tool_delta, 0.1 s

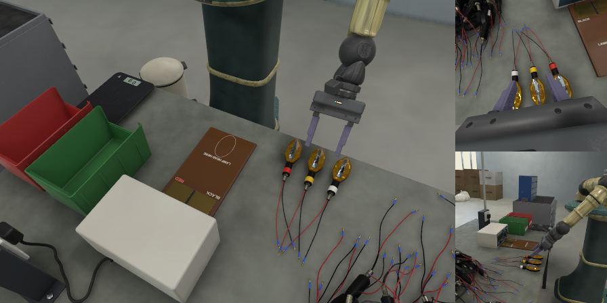R 200 576 454, -30 74 -60, -89 1 45, 60. Camera 663, -4 79 61, 100 5 0

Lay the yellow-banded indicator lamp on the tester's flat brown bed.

R499500505500500500493
